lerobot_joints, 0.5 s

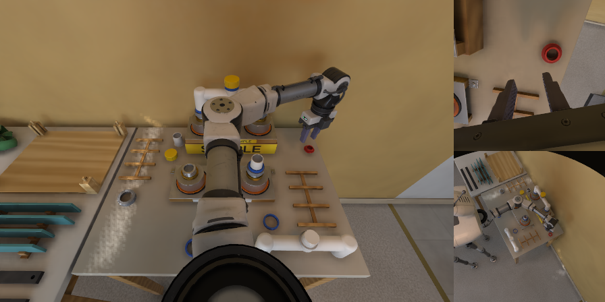R joints -15 93 90 76 -93 -91 89, 799 -236 907, -1 1 -100, 50 -87 -2, 40. Torso joints 631. Base. Camera 248 9 1420, 66 8 -75, 11 -99 0
{"j1.pos": -15.1, "j2.pos": 92.6, "j3.pos": 90.4, "j4.pos": 76.1, "j5.pos": -92.8, "j6.pos": -91.2, "j7.pos": 89.3, "grip.pos": 36, "t1.pos": 631.0, "forward.pos": 0.0, "left.pos": 0.0, "turn_left.pos": 0.0}

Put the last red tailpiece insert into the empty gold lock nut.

{"j1.pos": -6.1, "j2.pos": 88.5, "j3.pos": 93.6, "j4.pos": 62.2, "j5.pos": -90.2, "j6.pos": -86.6, "j7.pos": 94.1, "grip.pos": 36, "t1.pos": 630.9, "forward.pos": 0.1, "left.pos": 0.0, "turn_left.pos": 0.0}
